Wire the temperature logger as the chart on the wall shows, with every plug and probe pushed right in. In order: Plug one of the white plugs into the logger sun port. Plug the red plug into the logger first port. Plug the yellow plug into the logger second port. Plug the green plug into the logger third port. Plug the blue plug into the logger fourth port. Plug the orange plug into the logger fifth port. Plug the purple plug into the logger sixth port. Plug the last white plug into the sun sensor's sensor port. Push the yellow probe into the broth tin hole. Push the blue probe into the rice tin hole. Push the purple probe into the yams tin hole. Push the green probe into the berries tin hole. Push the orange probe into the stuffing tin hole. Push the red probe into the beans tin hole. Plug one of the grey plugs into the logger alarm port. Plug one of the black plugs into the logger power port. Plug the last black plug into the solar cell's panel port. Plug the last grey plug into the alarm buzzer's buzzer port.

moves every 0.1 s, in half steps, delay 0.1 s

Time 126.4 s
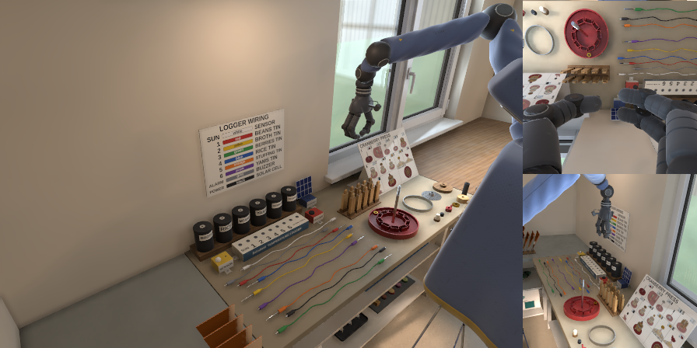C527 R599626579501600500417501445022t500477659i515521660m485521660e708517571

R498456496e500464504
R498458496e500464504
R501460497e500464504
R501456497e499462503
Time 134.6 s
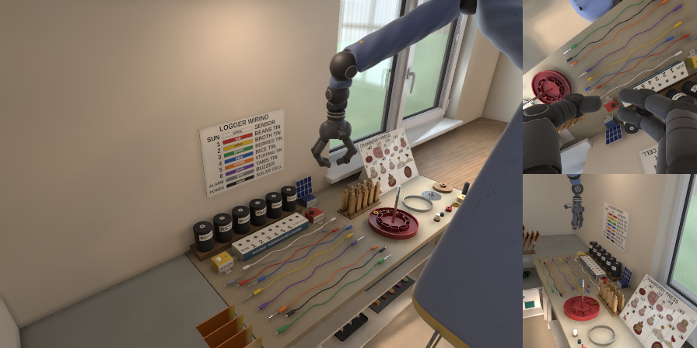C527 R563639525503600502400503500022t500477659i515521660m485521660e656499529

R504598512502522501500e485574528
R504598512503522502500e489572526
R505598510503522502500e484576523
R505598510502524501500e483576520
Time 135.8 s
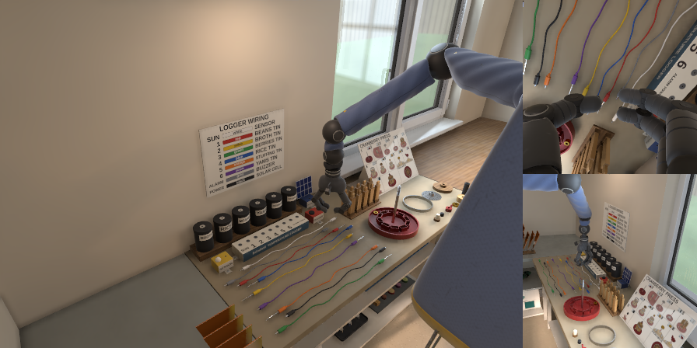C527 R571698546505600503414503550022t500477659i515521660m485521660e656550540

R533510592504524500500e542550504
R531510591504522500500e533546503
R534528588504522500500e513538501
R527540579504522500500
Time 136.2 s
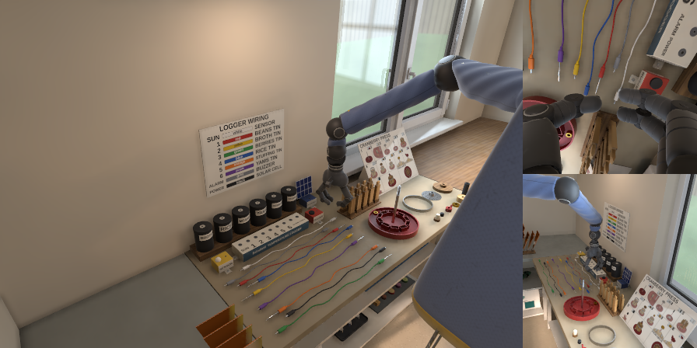C527 R578703566506600504424502565022t500477659i515521660m485521660e662558541

R520550559504522500500
R514554539504520500500
R507542523
R504528512502504501500
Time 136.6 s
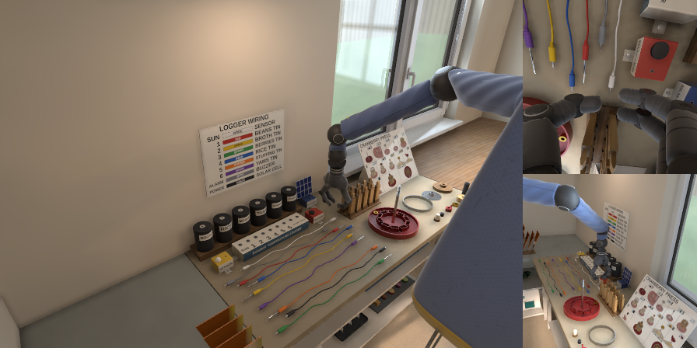C527 R582714577506600505433501574022t500477659i515521660m485521660e661567540

R502514504
hold
hold
hold
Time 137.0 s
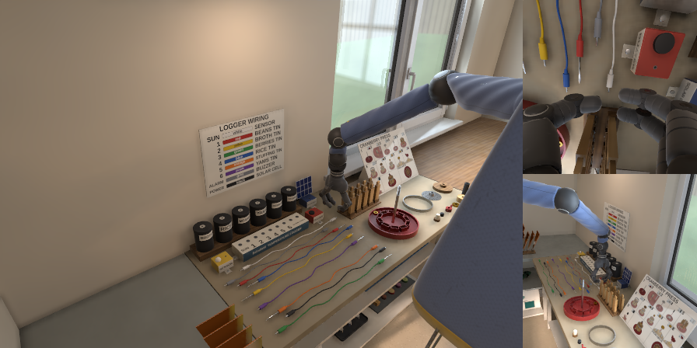C527 R582716577506600505434500575022t500477659i515521660m485521660e661568540

hold
hold
R499516495499508502500t500502500i500499500m500499500e492514498
R497536493498516503500t500504499i500498499m500498499
R498546492498520503500t500501500i500499500m500499500
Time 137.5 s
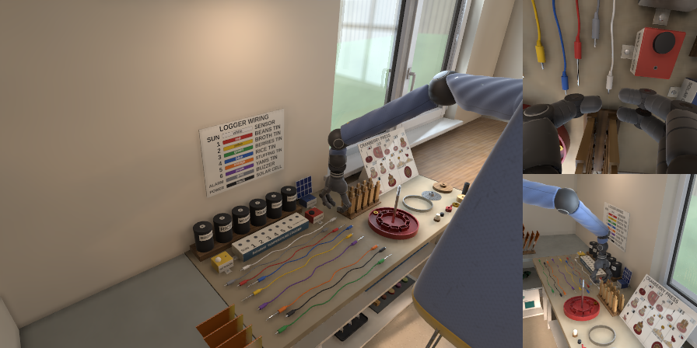C527 R582720577505600504438500578020t500479658i515521660m485521660e660571540

R498546492497520505500t500502499i500498499m500498499
R500544493498512503500t500502499
R499536495
R498524496t500500501i500499501m500499501
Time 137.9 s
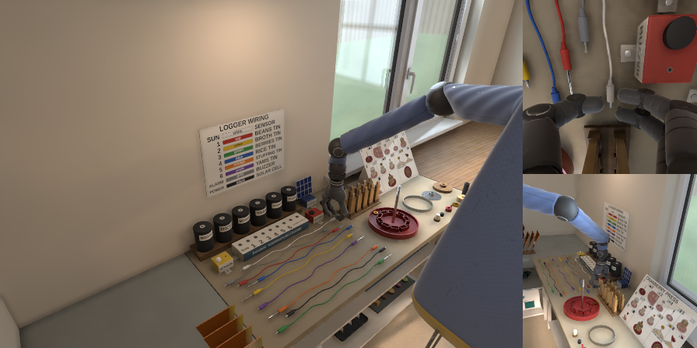C527 R581730576503600502446500584016t500481657i515519659m485519659e659579539

R500518496502500501500t500499500i500499500m500499500
R499510497t500498501i500501501m500501501e489510498
R501504498t500499500i500500501m500500501
R498500499t500500501i500500501
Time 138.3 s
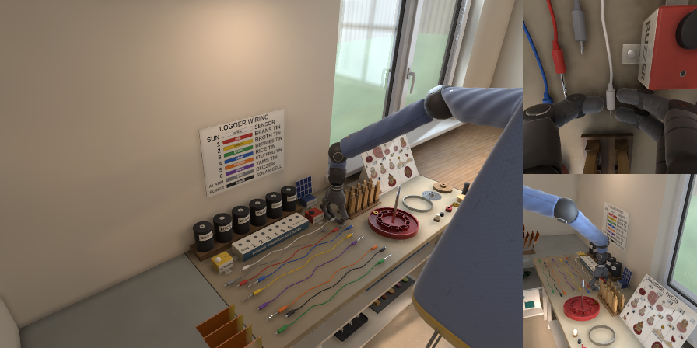C527 R581733576503600502446500584016t500480658i515519659m485519660e659581538

Rm500499500
hold
Ri500501501
Rt500504501i500497501m500496500
R499498497i500496501m500495500
R500496496t500504500m500495500
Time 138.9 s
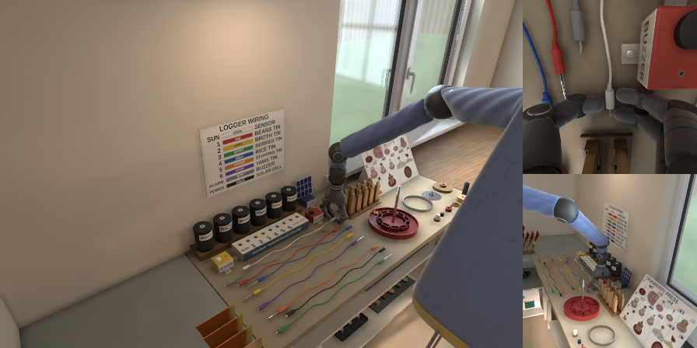C527 R581733576503600502446500584011t500483659i515516660m485516660e659581538

Rt500504500i500495500m500495500
Rt500504500i500495500m500495500
Rt500499500i500499500m500499500
R501498498t500500499i500499499m500499499
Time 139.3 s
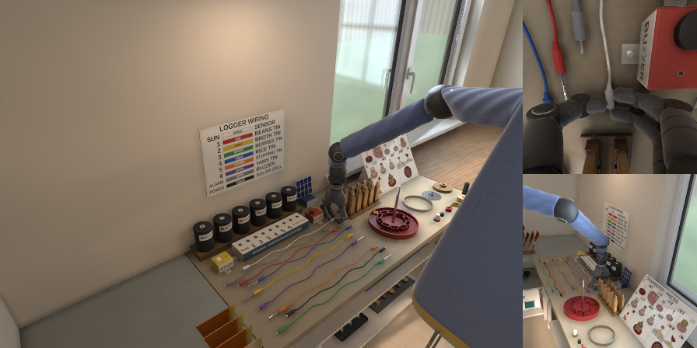C527 R581733576503600502446499584005t500485659i515513661m485512661e659580538

R509498501t500502497i500498498m500498498
R517496503
R522496506m500498499
R522496506t500502500
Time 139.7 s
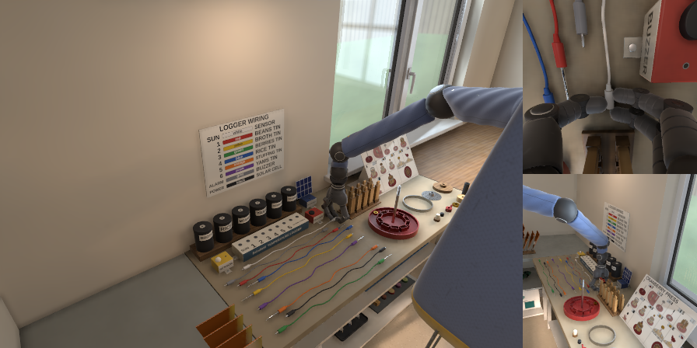C527 R584733577503600502446500584005t500485658i515513660m485512660e661580539

R514496504t500501500i500499500m500499500
R503496499t500499500i500501500m500501500
Rt500497500i500502500m500503500
Rt500496500i500504500m500504500
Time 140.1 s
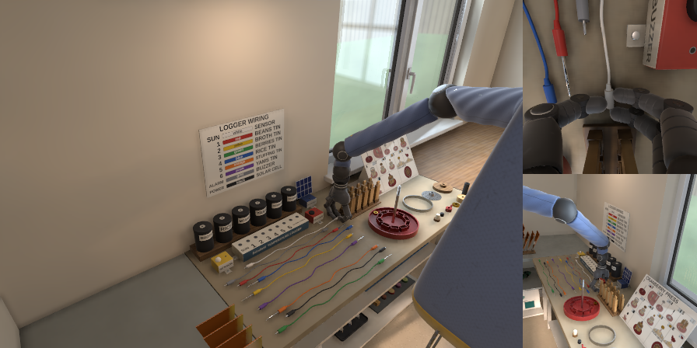C527 R586733578503600502446500584007t500484658i515514660m485512660e663580539

Rt500495500i500505500m500505500
Rt500495500i500507500m500508500
Ri500505500
hold
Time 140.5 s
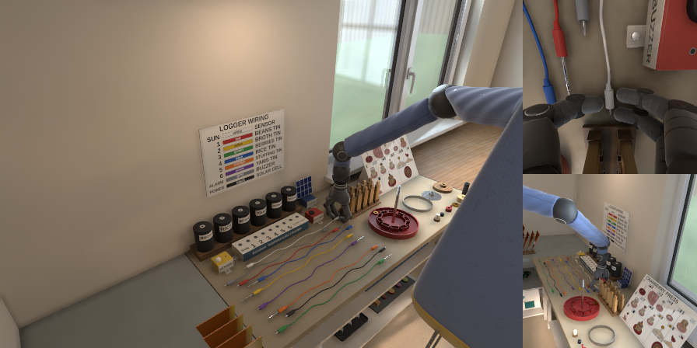C527 R586733578503600502446500584019t500478658i515520660m485520660e663580539

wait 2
R499496497
R499494497
R494492494
R489490491501498498500
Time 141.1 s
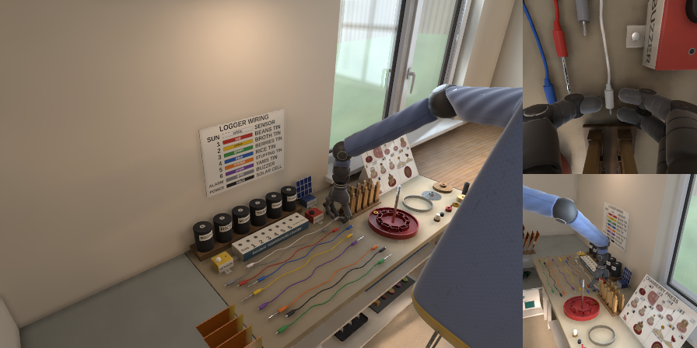C527 R586733578503600502446500584021t500477658i515521660m485522660e663580539

R487494487503490495500
R485498486504484493500
R487504490503488495500
R494508494
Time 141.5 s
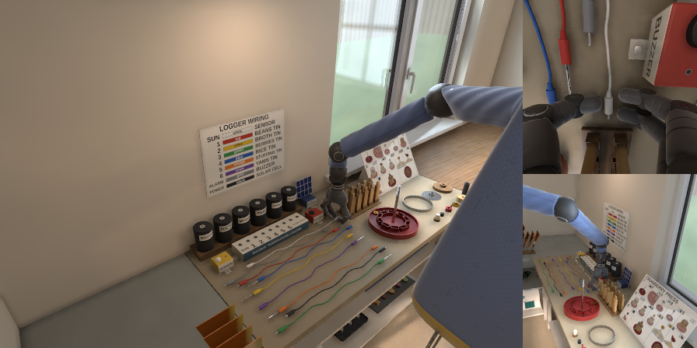C527 R583733576506600505439500579021t500477658i515521660m485522660e658580539

hold
hold
hold
R499496497501494498500i500501502e489498498
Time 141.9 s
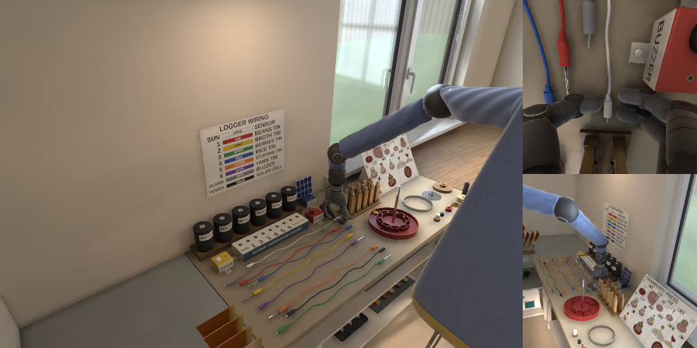C527 R583733576506600505439500579021t500477658i515521659m485522660e657580538

R499492497501486498500e488494500
R498492499500484500500e491492499
R501496498500486500500i500501501
R499500497
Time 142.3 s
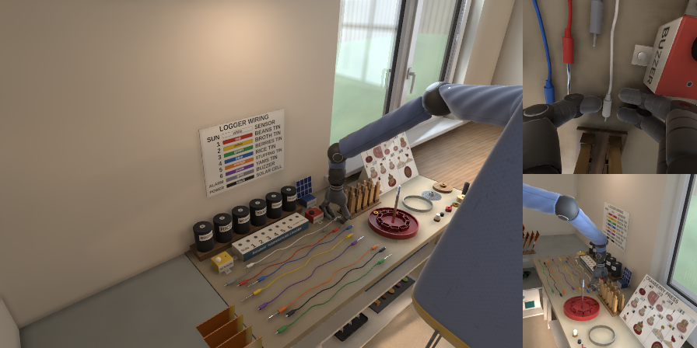C527 R583733576506600505431500572022t500477658i515522661m485522660e656577539

R499504497t500504500i500495499m500496500
R499502497t500505501i500495500
Ri500495500m500496500
Rt500503500i500496500m500496500
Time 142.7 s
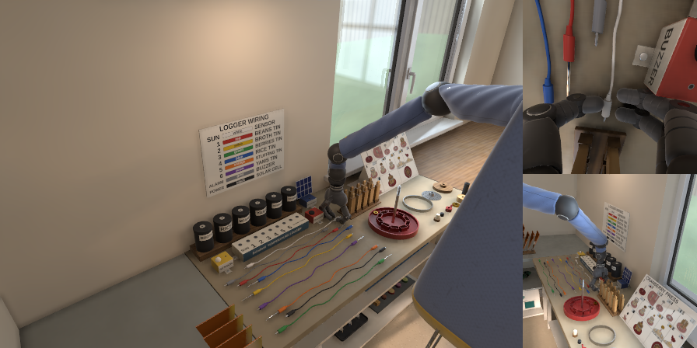C527 R582733576505600506430500571014t500481659i515517659m485518660e656578539

Rt500503500i500496501m500496501
Rt500503500i500496501m500496501
Rt500503500i500496501m500495500
Rt500504500i500496501m500495500
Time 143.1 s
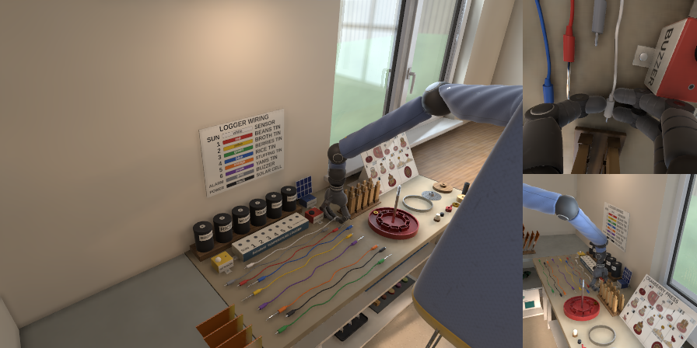C527 R582733576506600506430500571007t500484659i515513659m485514661e656578539

Rt500499500i500496501m500499500
Rt500500499i500499500m500498499
Rt500503498i500498499m500496498
Rt500506497i500497498m500495497
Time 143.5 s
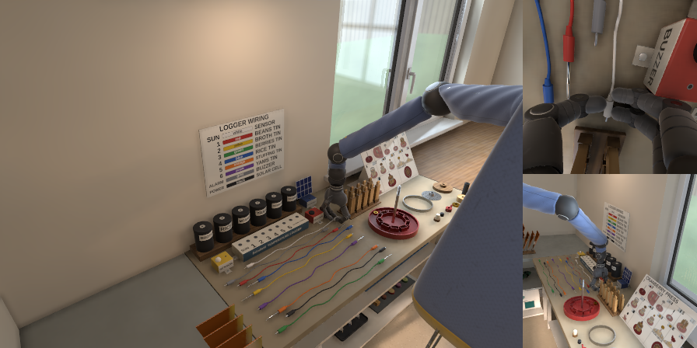C527 R582733576505600505430500571006t500484659i515512660m485512661e656578539

R499498497t500511494i500492496m500491495
R498494499t500516490i500488493m500486492
Rt500517489i500486492m500485491
R498494496
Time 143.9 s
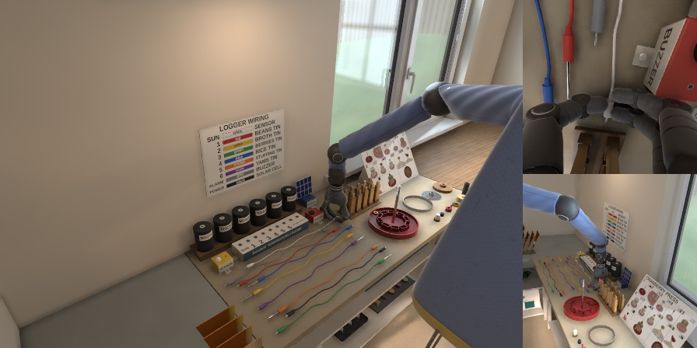C527 R582733576506600505430500572002t500486658i515511659m485511660e656578539

R495486492t500517489i500487493
R492474490i500487493m500485492
R485456486
R477442479501500503500
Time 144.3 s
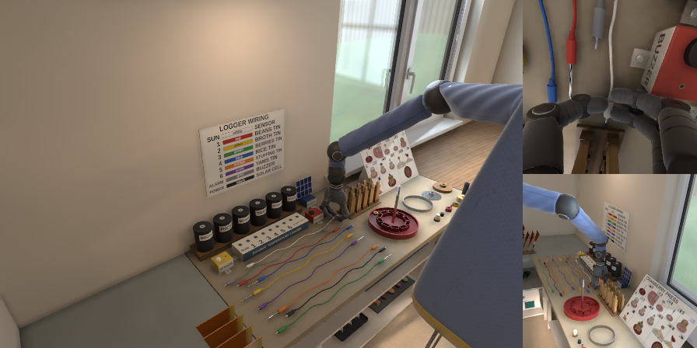C527 R581728575506600506431500572001t500486658i515510659m485511660e657575539

R463426468505506510500e526466507
R457418463510516518500e543464507
R450424458510522527500e561476504
R442438453511524532500e563496500
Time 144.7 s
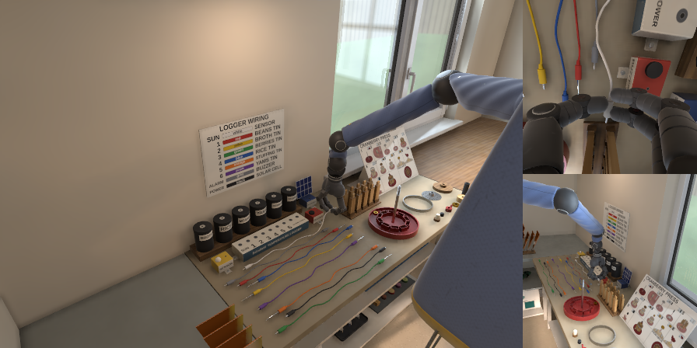C527 R571712568493599512439487578001t500486658i515510659m485511660e667567540

R431460447510524534500e550518498
R422476444508524537500e540530496
R418486442510522538500e532544494
R418492442510520538500e526552492
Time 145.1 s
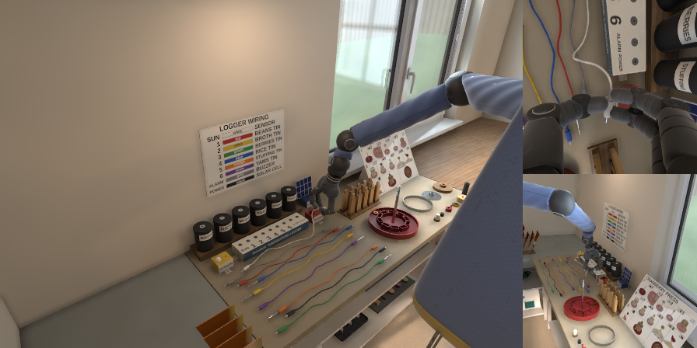C527 R555706557471593522460467586001t500486658i515510659m485511660e675572540

R418494439507516539500e520556491
R419494440507516539500e513560489
R418492442506518541500e510564487
R418494442502518543500e507570485
